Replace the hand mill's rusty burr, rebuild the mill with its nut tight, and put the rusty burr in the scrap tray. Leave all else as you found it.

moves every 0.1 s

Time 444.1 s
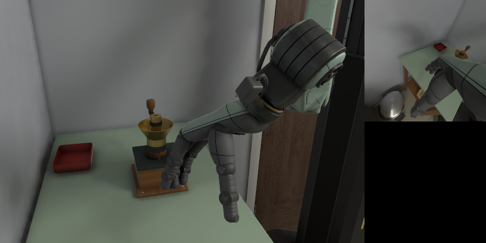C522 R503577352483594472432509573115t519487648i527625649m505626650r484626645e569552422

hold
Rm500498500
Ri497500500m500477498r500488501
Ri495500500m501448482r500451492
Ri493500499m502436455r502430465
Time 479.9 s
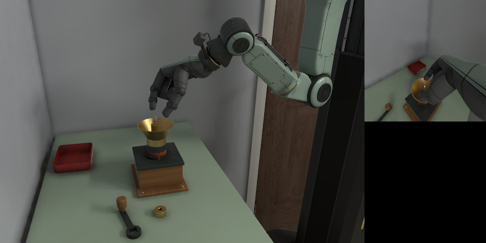C522 R483573442457584467436498577022t519527649i520585650m508553589r487548580e594570476

R500509516496506503500
R499512508497505502500
R497515503498504501500
R496518499498503501500t500503500
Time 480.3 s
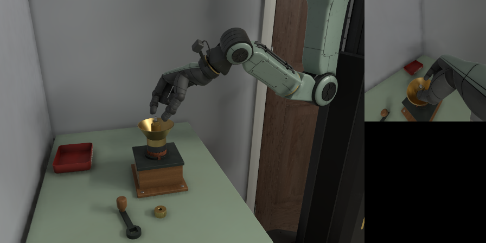C522 R481578446453581466441500581022t519527649i520585650m508553589r487548580e599570478

R496519497t500504500i500499500
R496518497t501514497i502489498m500500498r500500498
R497513498t500501500i500498500m499500500r500499500
R498508498t500506499i500495499m500500499r500500499
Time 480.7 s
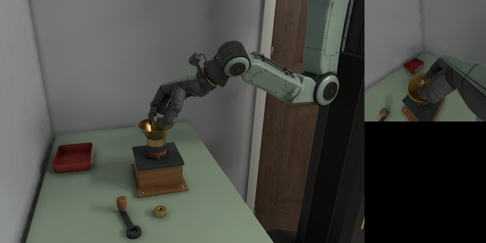C522 R480585444452581466442500581013t520534648i521579649m508553589r487548579e600570479

Rt499494501i499504501m500500501r500500501
Rm500500501
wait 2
Rt501502500
Rt500506500i500496500
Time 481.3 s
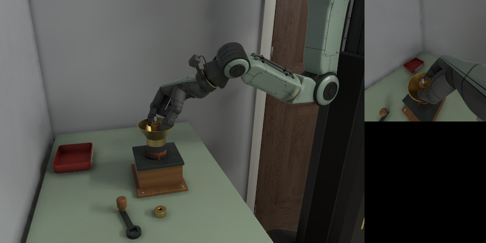C522 R480585444452581466442500581018t519530649i520582650m508553589r487548580e600570479

hold
Rt500505500
Rt500504500i500496500
Rt500499500i500496500
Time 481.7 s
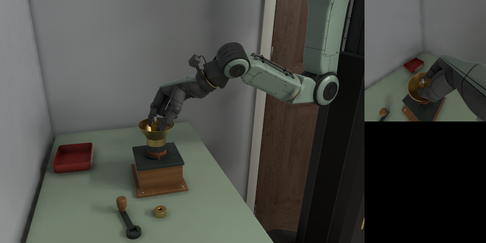C522 R480585444452581466442500581011t519536649i520578650m508553589r487548580e600570479

hold
Rt501504499
Rt501509498i501494498m500500497r500500497
R500500500t501513497i501490497m500500496r500500496
hold
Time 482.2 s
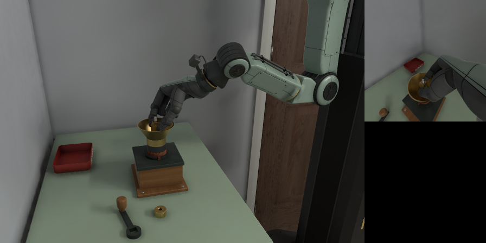C522 R480585444452581466442500581009t519537648i521576650m508553586r487548577e600570479

R500498500i502490497m500500496r500500496
R500496500m500500496
R500490500m500500496r500500497
R500483500m500500496r500501497
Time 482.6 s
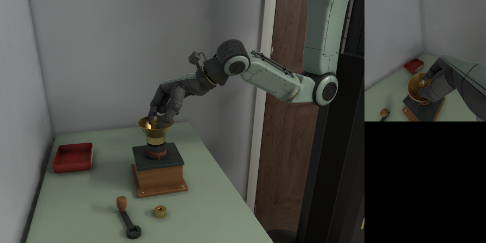C522 R480583444452581466442500581009t519537648i521576650m508553582r487548573e599570479

R500474500
R500468501m500500496r500501497
R500466501
R500468500t502511497m500501497r500501497
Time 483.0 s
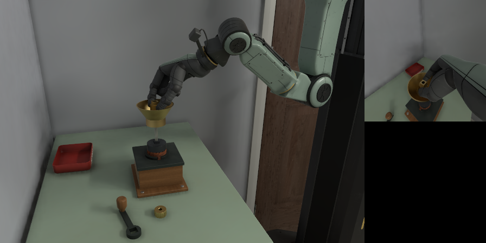C522 R480569444452581465442500581009t519537649i521576650m508553578r487550569e594570476

R500476500
R500485500
R500492500m500500499r500501499
hold
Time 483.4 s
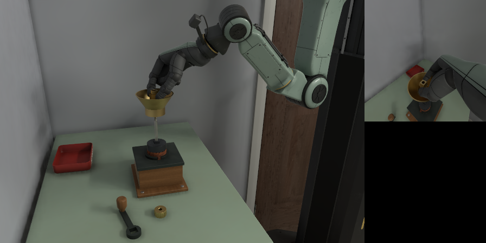C522 R480563444452581466442500581009t519537648i521576650m508554576r487551567e590570474

hold
hold
R496499506
R490500514500502500500
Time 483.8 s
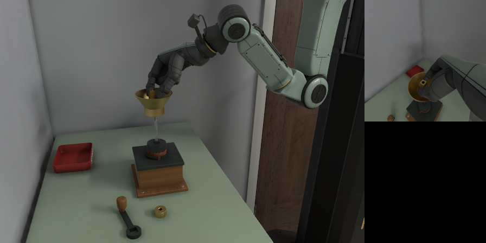C522 R479563446452581466442500582009t519537648i521576650m508554576r487551567e589570474

R483507525500503501500
R477515533500504501500
R476525535500505501500
R478533533500505501500
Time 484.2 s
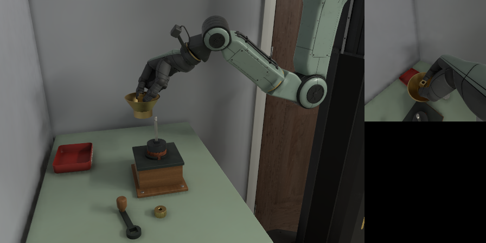C522 R469572460450580468447500585009t519537648i521576650m508554576r487551567e589570474

R481539530500505501500
R482542527500505501500t503511497i501490497
R484545524500505501500
R486546522500505501500
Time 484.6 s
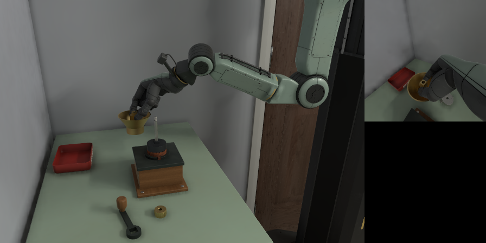C522 R461591471447580471453501588009t520537648i521576650m508554576r487551567e591570475

R488546518500505501500
R491543514500505501500
R495535508500504501500
R498526504
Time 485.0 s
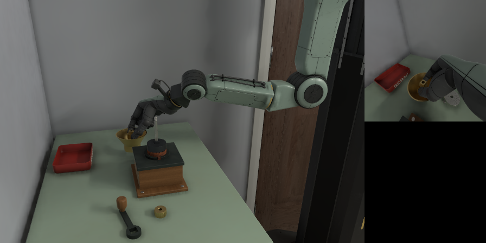C522 R457608477445579474458501591009t520537648i521576650m508554576r487551567e590570475

R499518502
R500514501500501500500t502508498i501493498
R500509500t500503499i500497499
R501505500t500499500i500501500
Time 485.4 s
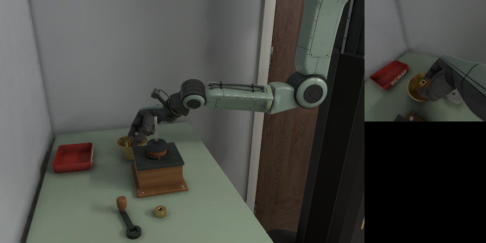C522 R457614477444579474459501591010t519536648i521577650m508554576r487551567e590570475

hold
R501500500t500499500i500501500
Rt500499500i500501500
Rt500497500i499503500
Rt500493500i499506500m500499504r500499504
